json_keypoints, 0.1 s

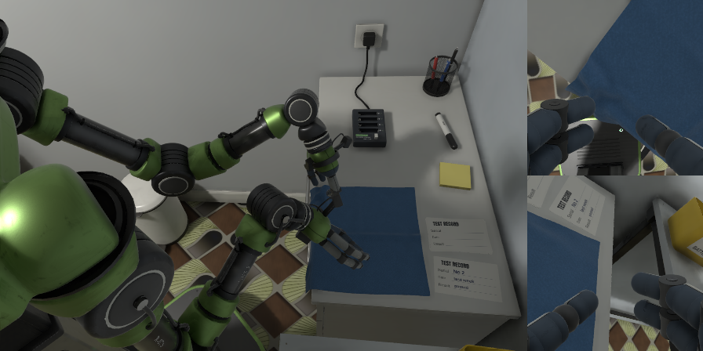R 465 -308 676, 35 -79 -50, -50 -61 62, 25, tips 0 -21 146, 12 20 146, -12 21 146. L 555 -112 638, 5 -2 -100, -16 -99 2, 30, tips 0 24 146, 12 -23 147, -12 -23 147. Camera 147 -516 1480, 30 51 -81, 77 -62 -11
{"right": {"points": [423.7, -212.8, 735.5, 476.4, -294.5, 661.8, 454.2, -321.7, 689.7], "thumb": [0.0, -21.3, 145.7], "index": [11.5, 20.4, 146.2], "middle": [-11.5, 20.9, 146.5]}, "left": {"points": [549.7, -109.3, 757.8, 551.4, -136.9, 638.4, 559.1, -87.7, 637.6], "thumb": [0.0, 24.1, 145.6], "index": [11.5, -22.9, 146.7], "middle": [-11.5, -22.8, 146.8]}}

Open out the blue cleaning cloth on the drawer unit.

{"right": {"points": [468.9, -248.2, 758.7, 521.5, -314.0, 670.3, 498.2, -345.9, 691.6], "thumb": [0.0, -21.5, 145.8], "index": [11.5, 20.8, 146.2], "middle": [-11.5, 20.9, 147.2]}, "left": {"points": [541.5, -119.1, 763.8, 541.6, -148.3, 644.8, 555.8, -100.2, 643.5], "thumb": [0.0, 24.5, 145.5], "index": [11.5, -23.0, 146.7], "middle": [-11.5, -22.9, 146.7]}}
